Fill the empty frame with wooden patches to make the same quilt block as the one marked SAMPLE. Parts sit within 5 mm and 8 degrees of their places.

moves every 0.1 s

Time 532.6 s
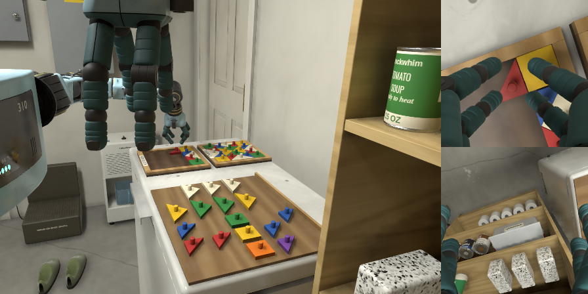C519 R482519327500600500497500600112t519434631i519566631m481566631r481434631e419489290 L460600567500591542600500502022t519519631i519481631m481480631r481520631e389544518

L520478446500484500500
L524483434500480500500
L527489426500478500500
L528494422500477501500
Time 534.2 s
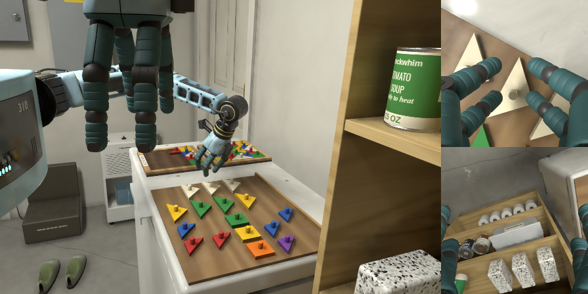C519 R482519326500600500497500600112t519434631i519566631m481566631r481434631e419489289 L494599487468590528566500576022t519519631i519481631m481480631r481520631e442532499

hold
hold
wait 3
L499500501
hold
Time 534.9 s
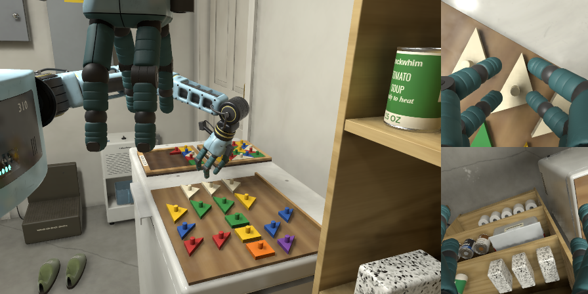C519 R482519326500600500497500600112t519434631i519566631m481566631r481434631e419489289 L494600486468591527565500576022t519519631i519481631m481480631r481520631e442532499

hold
hold
L498508500
L498516500
L499521500
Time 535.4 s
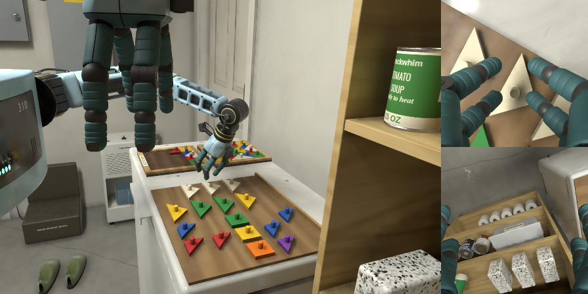C519 R482519326500600500497500600112t519434631i519566631m481566631r481434631e419489289 L494602486468591527565500576022t519519631i519481631m481480631r481520631e442533499

L499521500
L499515500
hold
hold
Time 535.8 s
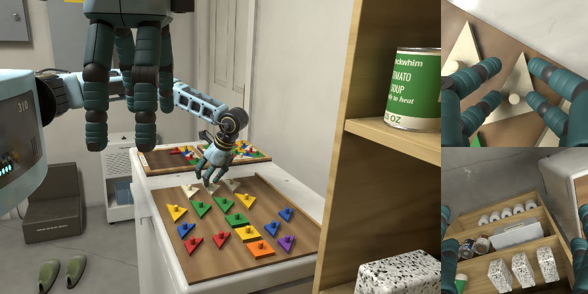C519 R482519326500600500497500600112t519434631i519566631m481566631r481434631e419489289 L494608486468591527565500576022t519519631i519481631m481480631r481520631e443535498

Lt500495500i500506500m500506500r500495500
hold
Lt500494500m500506500r500495500
Lt500494500i500506500m500506500r500495500
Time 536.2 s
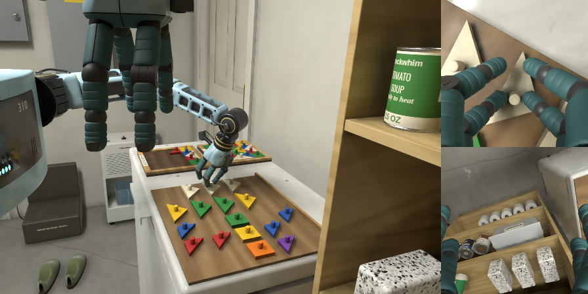C519 R482519326500600500497500600112t519434631i519566631m481566631r481434631e419489289 L494608486468591527565500576012t519515631i519486631m481485631r481515631e443535498

Lt500494500i500506500m500506500r500495500
Lt500494500i500506500m500506500r500495500
Lt500494500i500506500m500501500r500500499
Lt500498499i500502499m500503498r500497499
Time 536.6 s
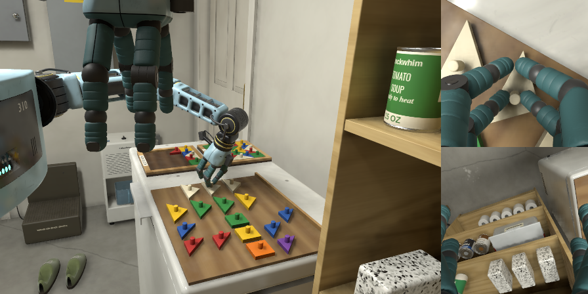C519 R482519326500600500497500600112t519434631i519566631m481566631r481434631e419489289 L494608486468591527565500576000t519507631i519492631m481488632r481513632e443535498

L499499500t500497498i500505497m500508496r500492497
L499493500i500506497m500509496r500491497e500494499
L499486500m500509497
L499479500t500499500i500503499m500507498r500494498
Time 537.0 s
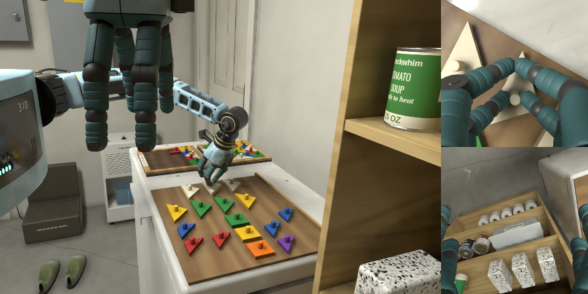C519 R482519326500600500497500600112t519434631i519566631m481566631r481434631e419489289 L494606486468591527565500576000t519506630i519494630m481489631r481513631e443534498

L499477500
L499482500t500499499
Lt500498499
hold
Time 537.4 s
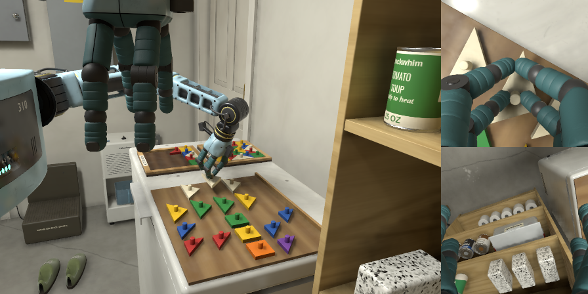C519 R482519326500600500497500600112t519434631i519566631m481566631r481434631e419489289 L494600486468591527565500576000t519507630i519494630m481489632r481513631e442532499

hold
hold
L496492503500502500500
L493485509500505500500
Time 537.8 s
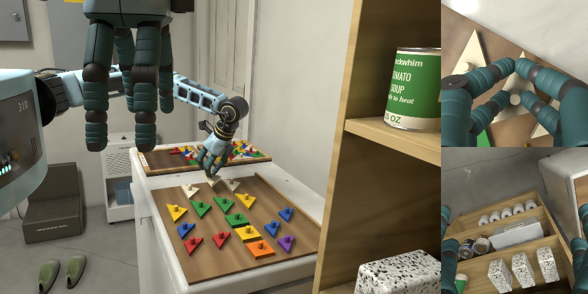C519 R482519326500600500497500600112t519434631i519566631m481566631r481434631e419489289 L494600487468591527565500576000t519507630i519494631m481489632r481513631e442532499

L487482523500512499500
L481484538500520500500
L472489555500529500500
L466493568501535500500
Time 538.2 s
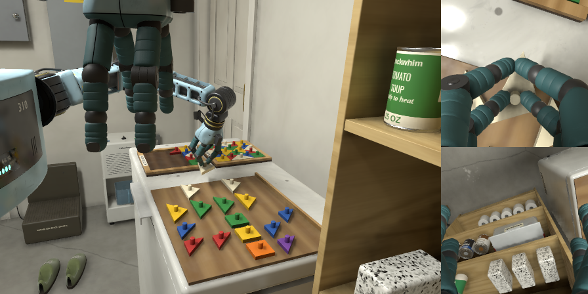C519 R482519326500600500497500600112t519434631i519566631m481566631r481434631e419489289 L487594500476591534581500558000t519507631i519494631m481489632r481513631e432530507

L462496574501539500500
L461498576501541500500
L461499577501542500500
L461499577501543500500
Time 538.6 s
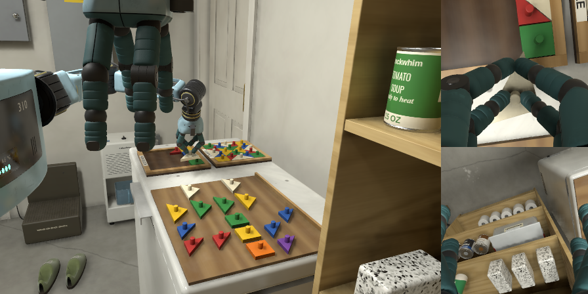C519 R482519327500600500497500600112t519434631i519566631m481566631r481434631e419489289 L475594524494591541599499516000t519507631i519494631m481489632r481513631e407536517

L461500577501543500500e418538504
L461500577502543500500
L460504576502542500500
L460508574502542500500
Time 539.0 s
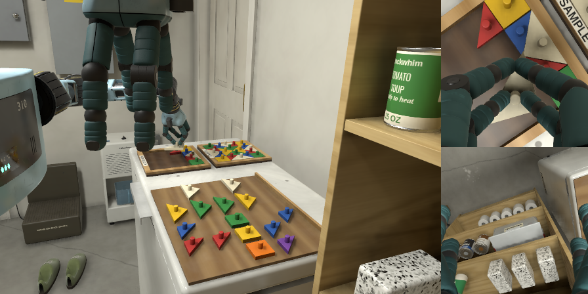C519 R482519327500600500497500600112t519434631i519566631m481566631r481434631e419489289 L462594548513591539595499469000t519507631i519494631m481489632r481513631e382548517

L463510568502538500500e458519487
L468512559502532499500e472514490
L476512544502524499500
L483511531501516499500
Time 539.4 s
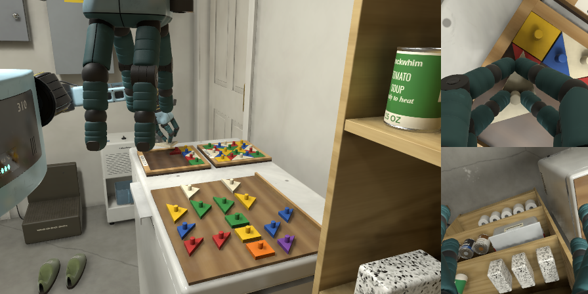C519 R482519327500600500497500600112t519434631i519566631m481566631r481434631e419489290 L453598565525591533581500441000t519507631i519494631m481489632r481513631e371553513

L490507517501510499500
L495503508
hold
L499499500501500500500
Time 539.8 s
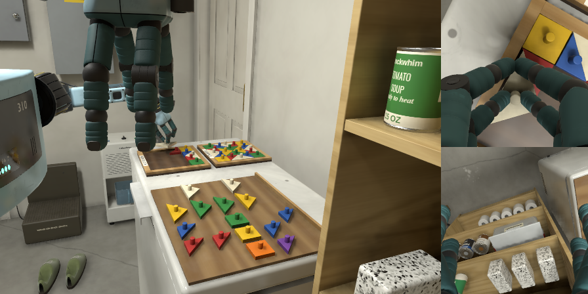C519 R482519327500600500497500600112t519434631i519566631m481566631r481434631e419489290 L451600569528591531575499434000t519507631i519494631m481489632r481513631e370553512

hold
hold
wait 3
L499498498
hold
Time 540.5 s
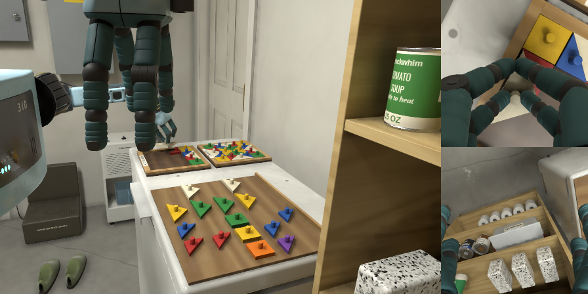C519 R482519327500600500497500600112t519434631i519566631m481566631r481434631e419489290 L451600569528591532575500434000t519507631i519494631m481489632r481513631e370553512

hold
hold
L499504500
L499509500500501500500
L499513500
